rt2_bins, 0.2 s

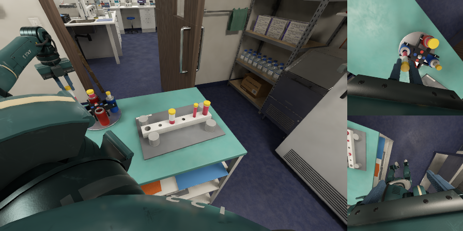R 310 -168 555, 0 0 -100, 0 -100 0, 110. L 166 765 220, 0 1 -100, 100 -4 0, 20. Base. Head 42 43. Camera 91 55 550, 54 49 -68, 67 -74 0

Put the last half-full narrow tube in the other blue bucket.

0 128 128 128 128 128 128 0 128 127 105 127 130 128 231 128 128 128 128 128
